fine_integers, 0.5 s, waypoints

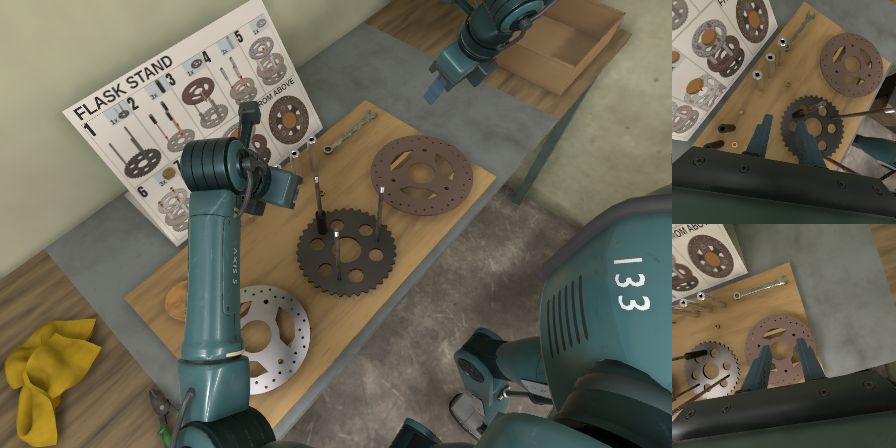R 460 -270 212, 37 -4 -93, -10 -99 0, 36. L 533 54 185, 19 -48 -86, -93 -37 0, 32. Base. Camera 186 280 724, 38 -37 -85, -74 -67 -3
45995,-27004,21231,30610,-1541,5905,3568,53349,5387,18485,22923,-15538,6264,3240,0,0,0

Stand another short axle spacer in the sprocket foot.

45991,-27006,21229,30609,-1542,5905,3568,57985,8971,15919,27542,-8804,7387,3240,-8,21,-1
